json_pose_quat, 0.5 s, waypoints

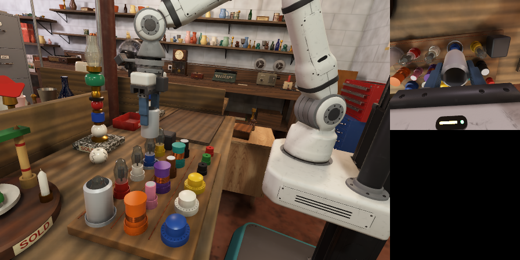R 488 316 171, -1 0 -100, 18 -98 0, 48. Camera 167 747 340, 37 -86 -35, -90 -42 9
{"arm": {"position": [0.488, 0.316, 0.171], "rotation": [0.001, -0.996, -0.089, 0.003], "gripper": 0.048}}

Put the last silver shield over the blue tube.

{"arm": {"position": [0.489, 0.316, 0.105], "gripper": 0.042}}
